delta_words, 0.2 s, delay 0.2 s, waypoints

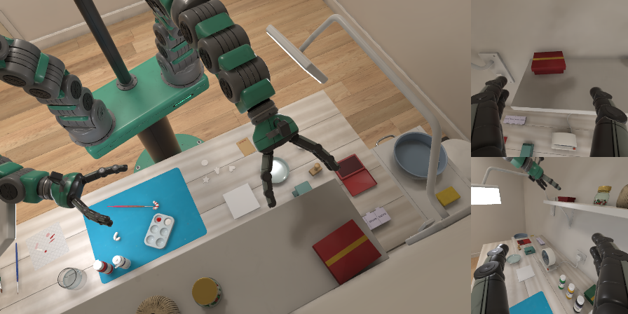R -347 767 287, 99 7 -8, -7 -13 -99, 126, tips 0 -75 146, 12 74 147, -12 74 147. L 102 633 254, 47 45 -76, -87 10 -48, 126, tips 0 74 145, 12 -74 147, -12 -74 147. Camera 1938, -5 89 44, 100 5 0

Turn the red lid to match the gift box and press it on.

done
